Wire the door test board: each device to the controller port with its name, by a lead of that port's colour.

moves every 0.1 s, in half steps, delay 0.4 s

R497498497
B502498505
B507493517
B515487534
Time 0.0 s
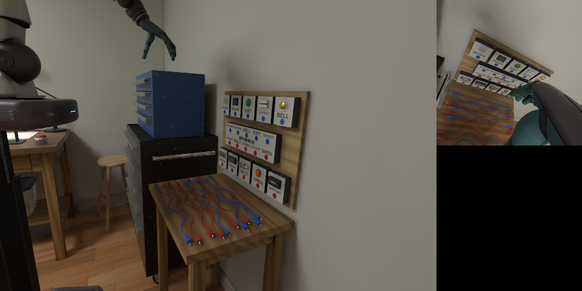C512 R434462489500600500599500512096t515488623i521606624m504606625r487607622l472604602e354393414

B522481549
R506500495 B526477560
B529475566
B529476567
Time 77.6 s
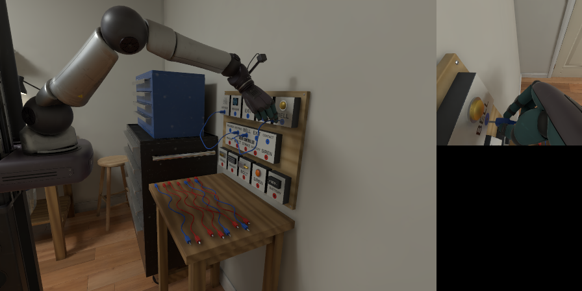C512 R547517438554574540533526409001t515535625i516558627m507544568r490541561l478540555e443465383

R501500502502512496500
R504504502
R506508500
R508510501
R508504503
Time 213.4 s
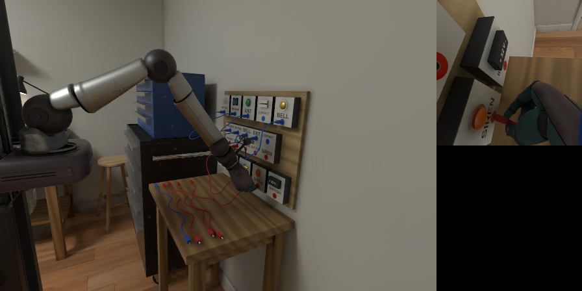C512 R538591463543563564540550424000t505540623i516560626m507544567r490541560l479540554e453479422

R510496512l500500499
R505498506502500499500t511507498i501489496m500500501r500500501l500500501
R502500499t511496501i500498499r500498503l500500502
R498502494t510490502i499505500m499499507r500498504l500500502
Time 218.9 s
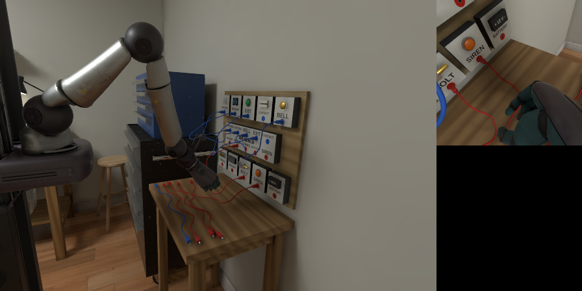C512 R491589463516568572580533450010t515529624i516565625m507543574r490540566l479539559e449468401

R419518569498452486500
R427520575500452484500
R439520579500454484500
R451520581501454483500
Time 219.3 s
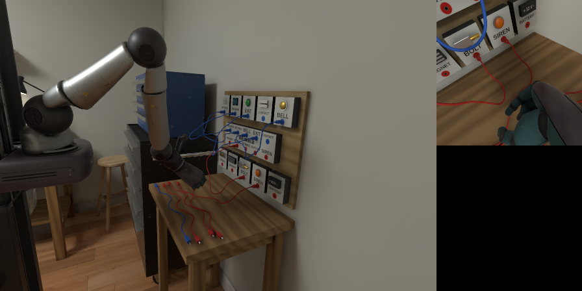C512 R475591471503569572593525472010t515529624i516565625m507543574r490540566l479539559e451472403

R464522584503454485500
R482520581503454485500
R497518576504454486500
R516514568505456488500
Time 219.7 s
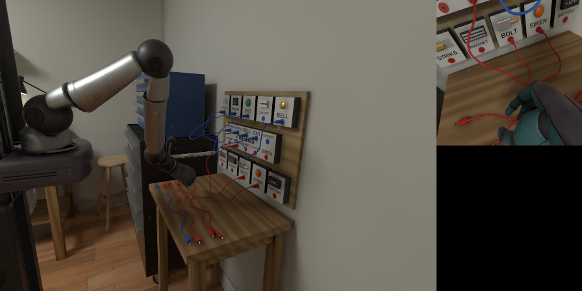C512 R463594484490570571599517497010t515529624i516565625m507543574r490540566l479539559e454478409

R531512558505458488500
R539514546505462488500
R541518536507466489500
R530526529503476492500
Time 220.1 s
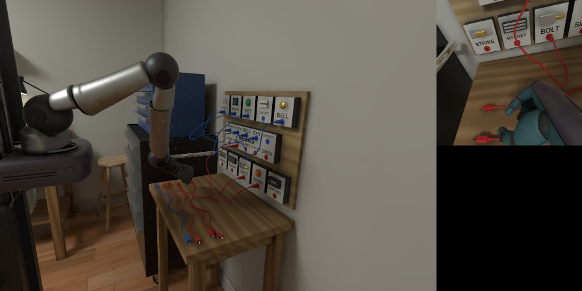C512 R460597497478570568597508523010t515529624i516565625m507543574r490540566l479539559e457485412

R520530523503484495500
R507524515
hold
R500504503
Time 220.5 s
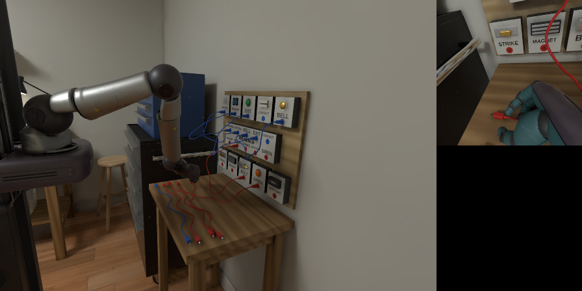C512 R466600505468570564590501543010t515529624i516565625m507543574r490540566l479539559e461495407

hold
hold
hold
R500504518500506500500
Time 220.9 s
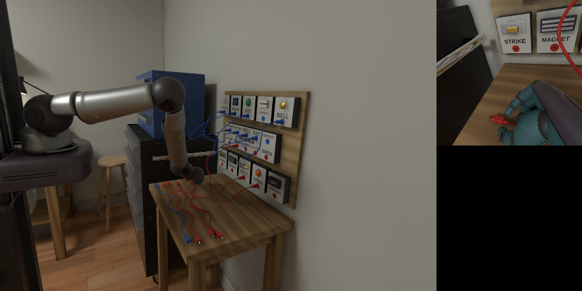C512 R467604507466570563588499548010t515529624i516565625m507543574r490540566l479539559e462500406

R500510534498512501500
R499520535498512501500
R497526524
R498526510500504500500
R498520504
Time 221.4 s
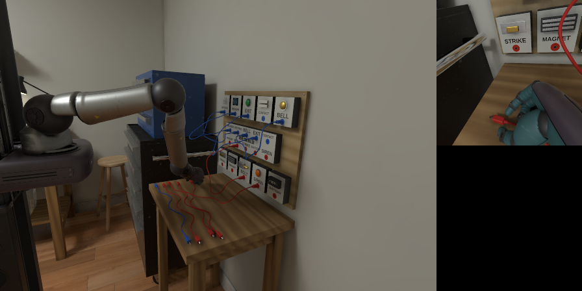C512 R468604509467570564589499546010t515529624i516565625m507543574r490540566l479539559e462500410

R498514501
hold
hold
R499500498
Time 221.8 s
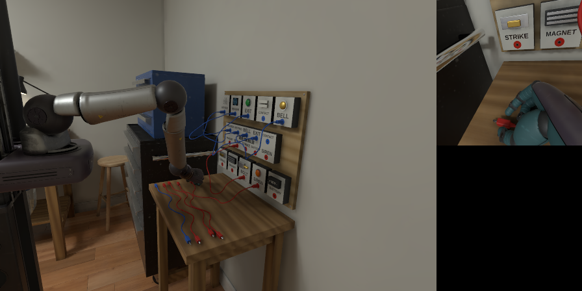C512 R467608513469570565591500542010t515529624i516565625m507543574r490540566l479539559e462503416

Rt499505499i500495499m500500499r500500499l500500499
Rt500510497i501490497m500500497r500500497l501500497
Rt500512497i501488497
Rt500510497i501491497m500500497r500500497l501501497
Rt500503500i500497500m500500497r500500497l501500497
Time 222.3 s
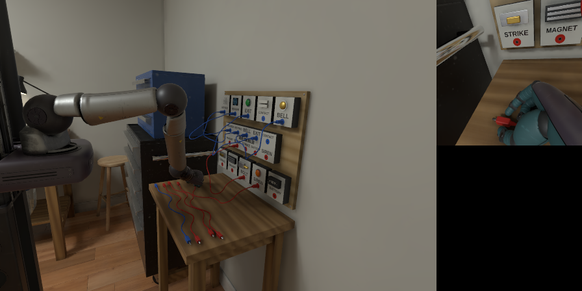C512 R467610513470570565591500542010t516529624i516565625m507543574r490540566l479539559e462503416

Rt500500501i500500501m500500497
R496488495m500500497r500500497l500500498
R495468491500504500500t499502500i500498500m500500497r500501498
R489446478500510500500t500504499i501496499l500501499
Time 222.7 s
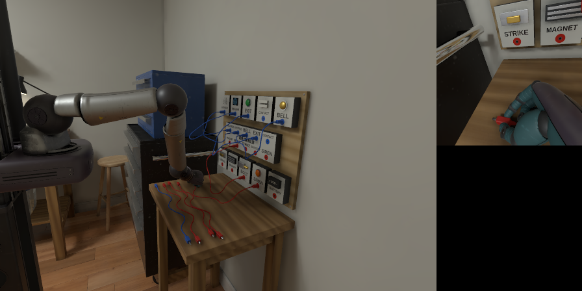C512 R467610513470570565591500542000t516535622i516558624m507543571r490540563l479539556e462504416

R481426459498518501500m500501498l500501499
R472418434497528503500r499501499
R468416414497536505500
R477420399495544507500t501505499i500495499r500501499
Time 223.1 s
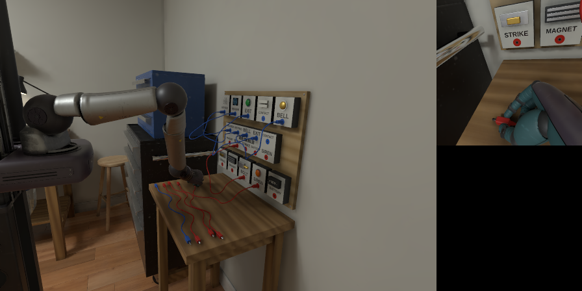C512 R467607512470570565591500541002t515535624i516559625m507543567r490540559l479540554e461499416

R490424393495548507500t501507498i500494498m500500499r500501499l500501499
R510430392497550508500t501508498i501492497m500501498r500501498
R528438394497550508500t501509498i501491497l500501499
R546446397498550507500t501510497i501490497r500501498
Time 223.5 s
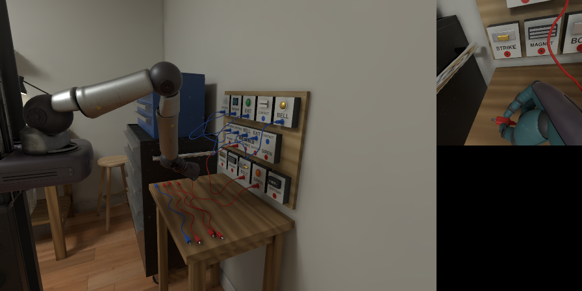C512 R463594502479570568596502527001t515535623i516559625m507544565r490541559l479541553e456481414

R560454401498548507500t502511497i502490497m500500499l500500499
R573462404499548508500t501511496i502488496
R584470407499548508500t501510497i502490497
R591478409499550508500t501505498i501494498
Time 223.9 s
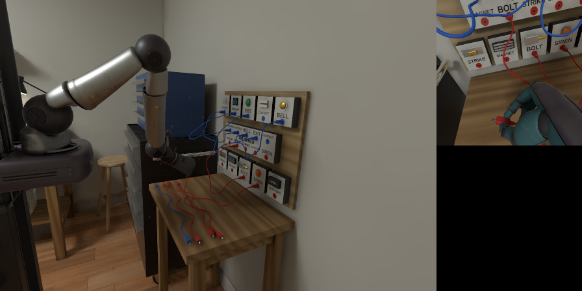C512 R466583485496571570600507499001t515536624i516558625m507545564r490542557l478542552e448467409

R597484414499550508500t501504499i501496498m500500501r500500501l501500501
R601490419501550507500
R604494422501550507500i500496499m500499502
R605496429502550509500r500500501
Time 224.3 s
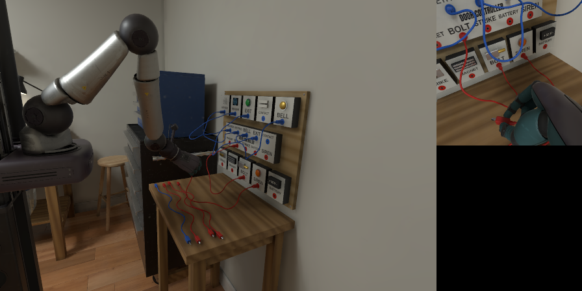C512 R478578470511572569595511473001t516536624i516558625m507545563r490543556l478542551e442459404

R606494436504550507500l500499501
R605490447504550507500t501506499i501493498
R604484458502550506500t500507498i501492497m500501499l500500499
R601472474502550506500t501508498i502491497r500500499e492500567
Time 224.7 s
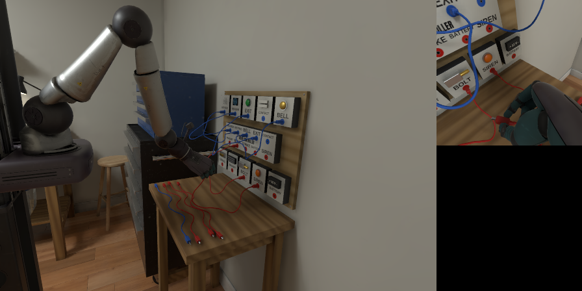C512 R496576457527572564584516447001t516535624i516559625m507545564r490543557l478542552e440457404

R598456492504550505500t501510497i502490497e489500570
R594440509505546506500t501511496i502489496m500500499r500501498e491500557
R589426524505542506500t501512496i501488496e497502537
R579422530505534506500t501510497i501489496
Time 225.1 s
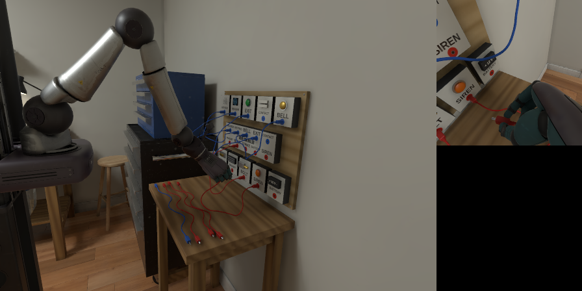C512 R513575448540573556565520427001t516536624i516558625m507545564r490543558l478541552e440457412

R564428532504524505500t500506498i501493498
R550440528503516503500t500508498i501492498
R539452522t500509497i501490497
R526468515t500506498i501494498
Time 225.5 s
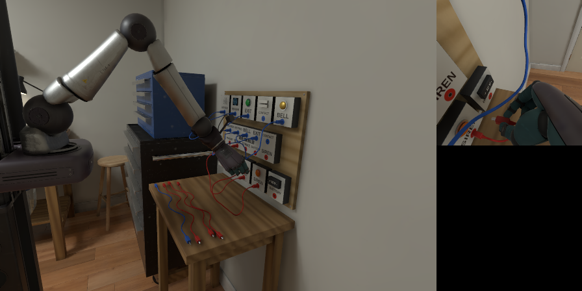C512 R530565449551572546545523414000t516536624i516558625m507545563r490543556l478541551e439457419

R514480507m499500501r499499501
R505490503t500505499l501500501
Rm500500502r500499502
Rl501500501
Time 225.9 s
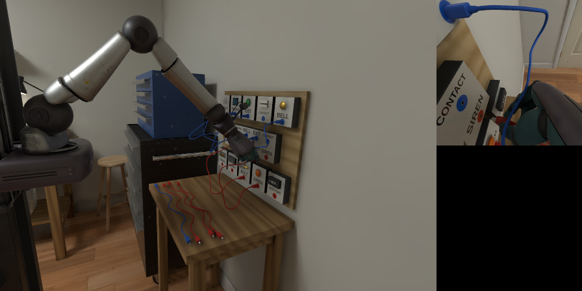C512 R538556453554573542536525410001t515536624i516558625m507545563r490543556l478541551e440458418

hold
hold
hold
R500500497502496499500
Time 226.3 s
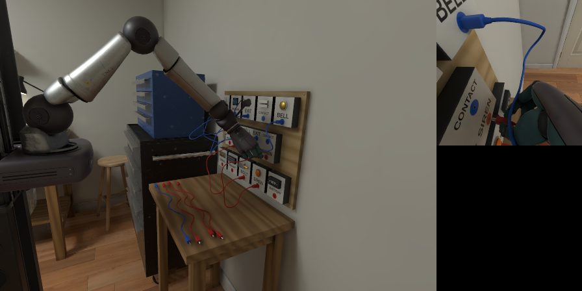C512 R540554454554573542536525410001t515535624i516558625m506545564r490542557l479541552e440459418

R502502496502490496500
R503502495503486495500
R503502495503484495500
R505502496
R506506498
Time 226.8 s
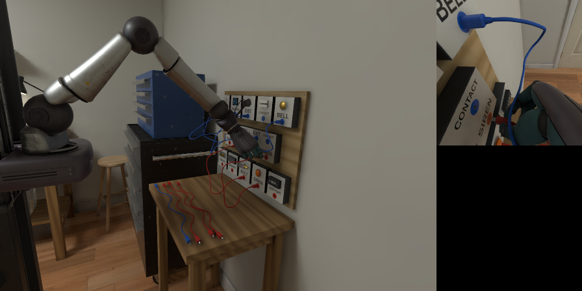C512 R540555454554572544538525411001t515535624i516558625m507545565r490542558l479541552e440459418

R506508500502498499500
R507508502
R505504503
R505500503
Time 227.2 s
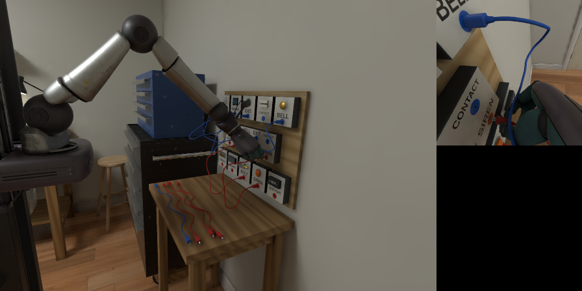C512 R541555454552570548545526414001t515535624i516558625m507545565r490542558l479541552e440458417

hold
Rt501507498l500500501
Rt501508498i501492498
Rt502509497i502491497m500500499r500500499l500500499
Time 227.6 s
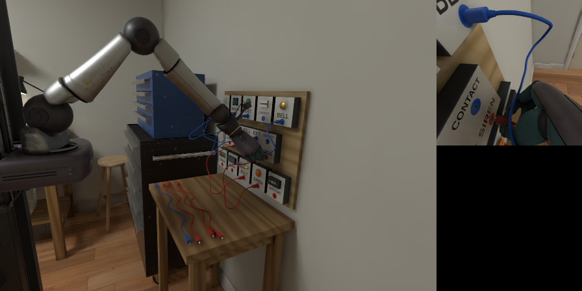C512 R542556454552570549545526414001t514535624i516558625m507545565r490542558l479541552e441459417

Rt502510497i502489497m500500498r500501498
Rt502512496i502488496
Rt502513496i502487496
Rl500501499
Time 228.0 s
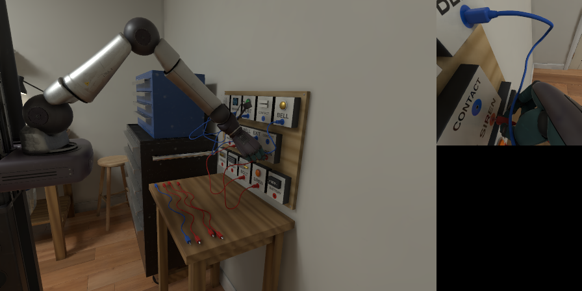C512 R542556454552570548545526414001t514536624i516559625m507545565r490542558l478541553e441460417

R500498503t503519493i503480492
R500498506t504524490i504475489
R501496507
R503498510
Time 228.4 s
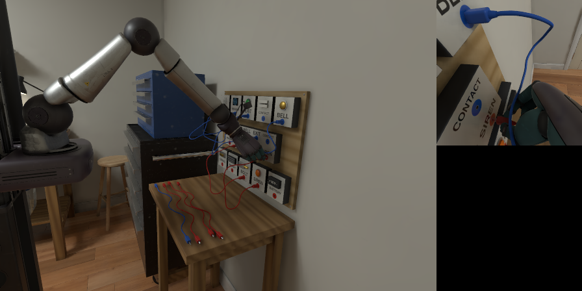C512 R542556454552570548545526414000t514537624i516559626m507545563r490543556l478541551e441460417

R506498513
R509498516
R510498518
R513498521
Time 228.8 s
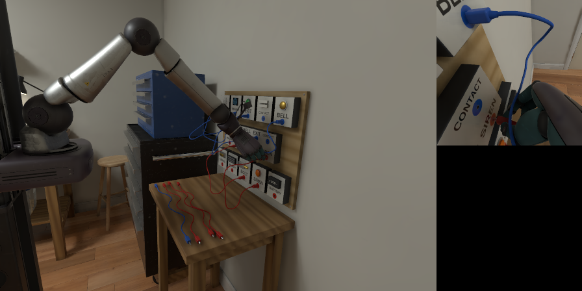C512 R543556454553570548545526414000t514538624i516558625m507545563r490543556l478542551e442460417

R513498521
R513500521
R510502521
hold
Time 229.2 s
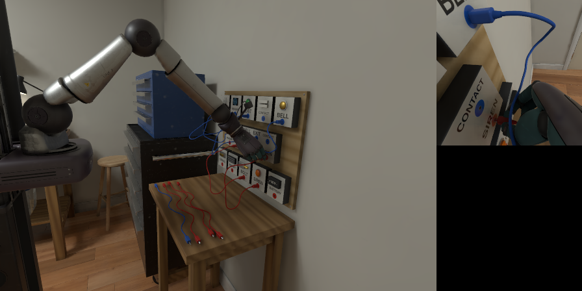C512 R543556455553570548544525414000t512538623i516559626m507545563r490543556l478542551e442461418

hold
hold
hold
hold
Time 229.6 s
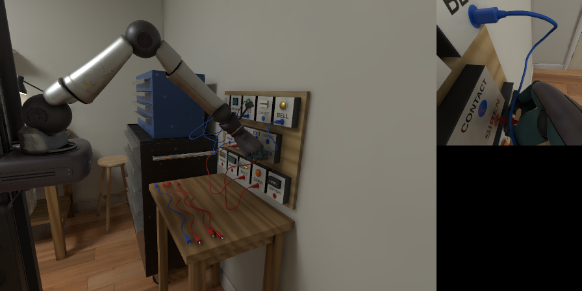C512 R544556455553571548544525414000t509540622i516559626m507545563r490543556l478542551e443462418

hold
hold
hold
hold
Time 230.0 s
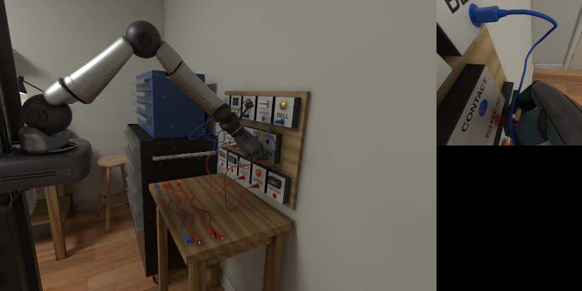C512 R544556456553571547544525414000t509540622i516559626m507545563r490543556l478542551e443462418

hold
hold
hold
hold
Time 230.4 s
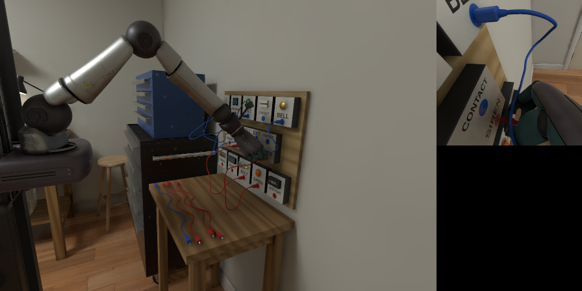C512 R544556456553570547544525414000t509539623i516559626m507545563r490543556l478542551e443462418

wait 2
R502500509502500499500
R498500501t508513496i503482493m499500502r500499502l501499502
R493502498t507499500i500496498m499499505r500499504l501499503
R488504495t506491502i498505500m499499510r500498505l501498507
R484506493t505490502i498506500m500499508l500499504
R481506490502496499500t504491501i498507500r500499502
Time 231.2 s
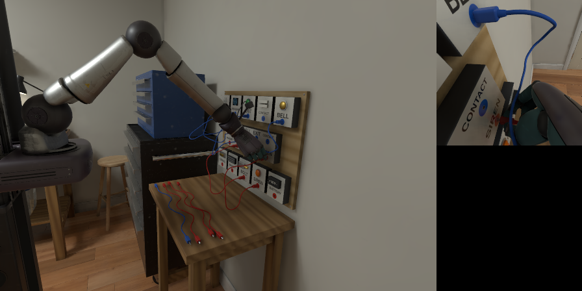C512 R544556455553570547543525414000t509539623i517559626m507545563r490543556l478542551e443461418

R478504487t501496500i499503500m500500502r500500502l500500502
R480504486i500501500m500500502
R484504490t499501500i500499500m500500501r500500502
Rr500500502l500500501
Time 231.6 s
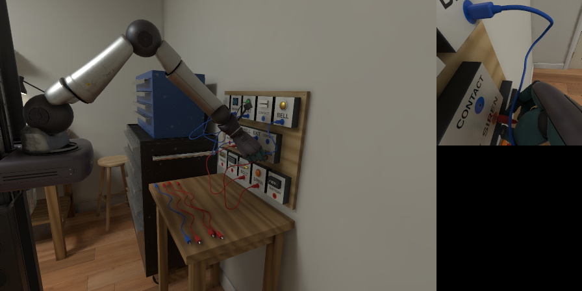C512 R542557455553570548544526414009t515529625i515564626m506543573r490541561l478540556e442460418

hold
Rr500500502l500499501
hold
Rr500499501
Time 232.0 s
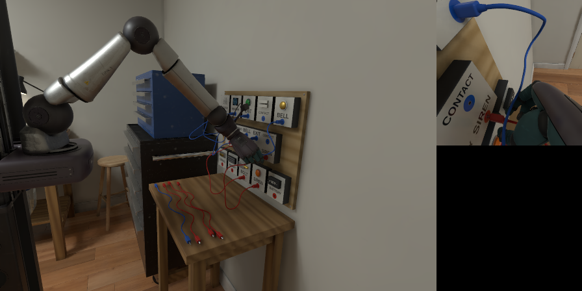C512 R540558453553569549545526415011t515529625i515565626m506543574r490541564l479540558e440459418

R500498497t500506500i501495500
R499496496500498500500
Ri501494500
R499496496t500505500i500494500
Rt500505500i500495500
Rt500505500i500494500
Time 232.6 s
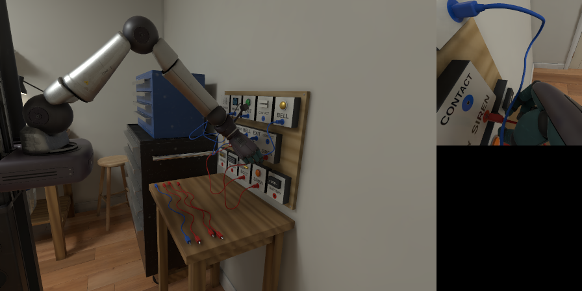C512 R540558453553570549545526415005t515533625i516562626m506543574r490540566l478539559e440458418

Rt500502500i501494500
Rt500507498i501493498
Rt502516495i503484494m500500497r500501498l501500498
Rt502522492i503480492r500500497
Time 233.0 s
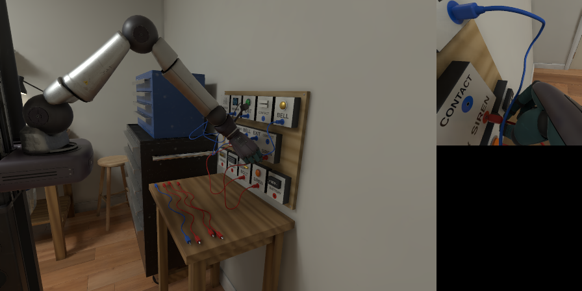C512 R540558453552570549546526415000t515537625i516556626m506543574r490540566l478539559e440458417

R500498503t502520493i503484493m500500497l501501497
R501496504t502525492i502481492m500500497r500500497
R503494510t501520494i499487494m500500497r500500497l500500498
R505496512i501485494m500500497l500500498
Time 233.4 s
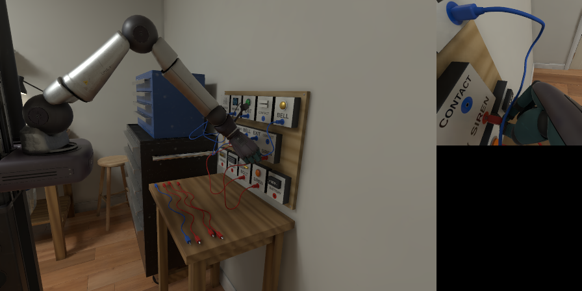C512 R540558452552570549546526415000t515536625i518551626m506543572r490541564l479539558e440458417

R507496515t502518494i502483494m500500497r499501498l500500498
R510496518t503519494i503481493
R513494521t504520493i504480492m500501498l500501499
R516494525t504521492i503479491r500501499
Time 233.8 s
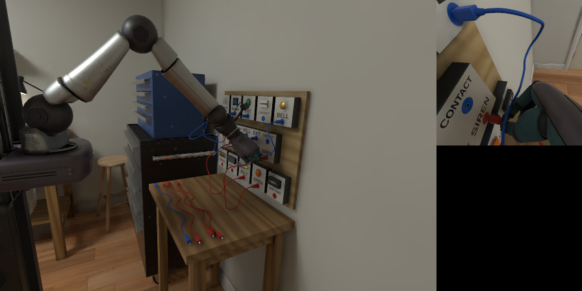C512 R540557453552570549546526415000t513539625i516554626m506544569r491540561l479540555e440458417

R520492530t503522492i502477491l500501499
R522494531t505522491i504476490r500501498
R523496533t505518494i503478492
Rt505513496i503482494r500500499
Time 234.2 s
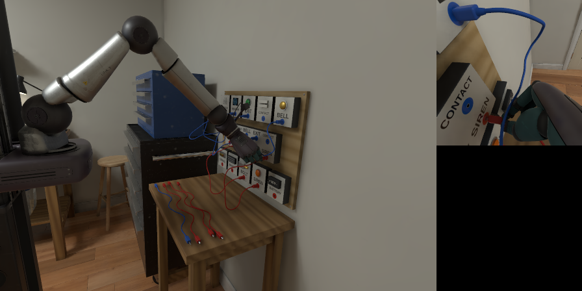C512 R540557453552570548545525414000t512540625i516555627m506544566r490541560l478541554e441459417

Rt505509498i502485496m500499501r500499501l501499501
Rm500499502r500499503l501499502
hold
Rm500500502r500500502l500500502
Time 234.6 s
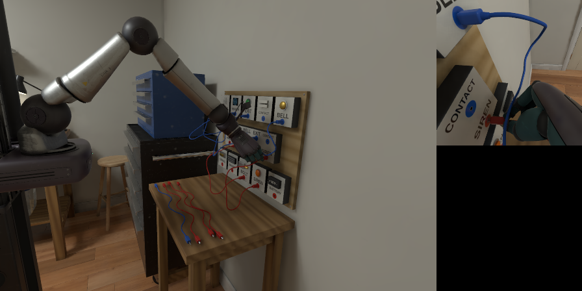C512 R541556453553571547544525414000t510543624i516557627m506545566r490542558l478541553e442460417

Rt513510498i503482494
Rt513512498i503480494
Rt514513497i504479493r500500499l500500499
hold
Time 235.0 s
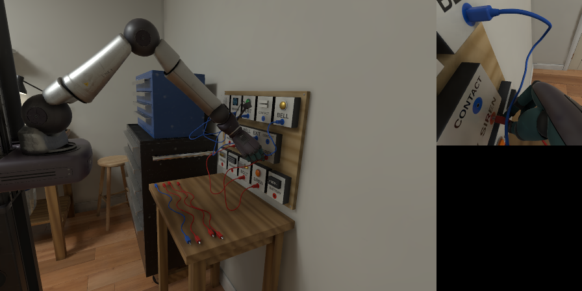C512 R542556455552571548545525414000t502543623i515559627m506544568r490541561l479540555e442460418

Rt514515496i504477492m500500499
Rt514516495i502476491r500500499l501500499
Rt514517495i502475491m500500498r500501499
Ri502474490
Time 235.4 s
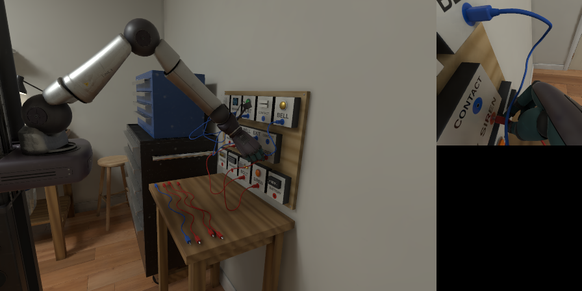C512 R542557455552570548545525414000t502543623i518558627m506544568r490541560l478540555e442460418

Rt515519494i504473489m500500498r500501499l500501499
Rt515521493i505472489r500500498
hold
Rt515523492i505471488m500501498r500500498l500500499
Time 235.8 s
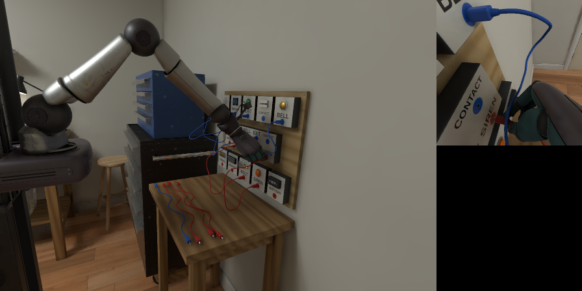C512 R542556455552570548545525414000t501543623i516557627m506544567r490542559l479540554e442460418

Rt516524492i505470487l500500499
R506498516t516522492i505472488m500500499
R501498510502498499500t515509497i502485494m500499503r500499502l500500502
R495498504499500498500t512494501i499503499m500499504r500499507l501498506
